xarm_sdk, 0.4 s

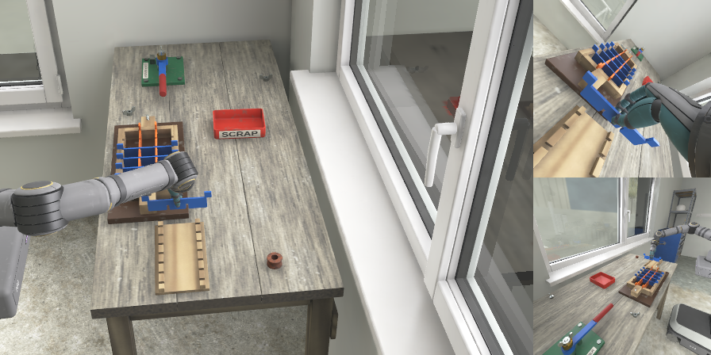R 519 172 95, 0 9 -100, 1 100 9, 0, tips 12 34 105, 20 47 105, 5 46 106. Base. Camera 536 -1157 1151, 12 79 -60, 99 -14 1
arm.set_servo_cartesian([519.5, 172.3, 95.4, 175.0, 0.1, 179.4])
arm.set_gripper_position(0)
arm.move_thumb(12.2, 33.7, 105.2)
arm.move_index(19.5, 46.5, 105.4)
arm.move_middle(5.2, 46.1, 105.9)
base.move(0.0, 0.0, 0.0)

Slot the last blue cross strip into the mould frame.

arm.set_servo_cartesian([519.5, 172.7, 112.0, 175.0, 0.0, 179.5])
arm.move_thumb(14.5, 50.6, 98.6)
arm.move_index(18.2, 39.8, 102.8)
arm.move_middle(4.4, 37.4, 101.8)
base.move(0.1, 0.0, 0.0)
